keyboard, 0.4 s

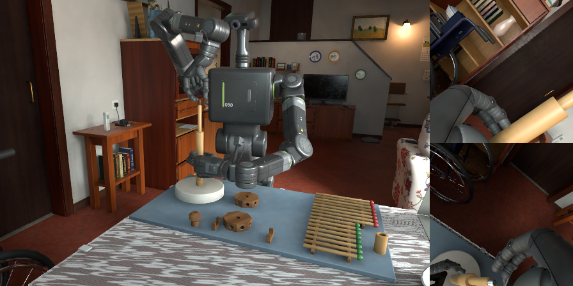R -52 103 1057, 23 97 -11, -88 26 39, 25, tips 15 27 125, 23 67 125, 6 67 125, -10 40 66, -22 39 60. L -50 308 1050, -25 -1 97, 97 0 25, 22, tips 15 -28 124, 23 -64 124, 6 -64 124, -9 -41 57, -21 -41 52. Base. Camera 476, 0 24 97, 100 -1 0

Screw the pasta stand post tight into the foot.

R> x1 L> r1 e7 x15 thumb 0 -1 0 middle 0 0 1 ring -1 -1 0 little 0 -1 -2
